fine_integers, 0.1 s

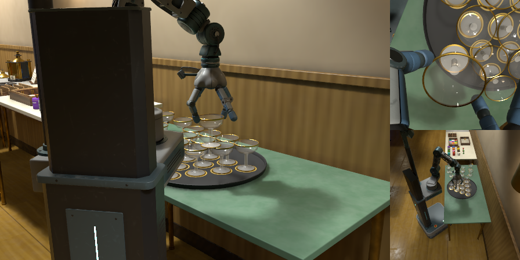R 372 -144 926, -1 0 -100, 67 -74 0, 82, tips 0 -52 157, 126 0 136, 0 49 158, -126 0 136. Base. Camera -918 -350 1227, 95 19 -26, 19 -98 -2
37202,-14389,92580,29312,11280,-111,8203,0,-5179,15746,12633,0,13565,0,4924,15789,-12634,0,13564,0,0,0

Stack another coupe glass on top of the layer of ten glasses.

42102,-12497,93274,29302,11322,-2,6701,0,-4653,15676,12638,0,13559,0,4156,15672,-12638,0,13558,0,0,2
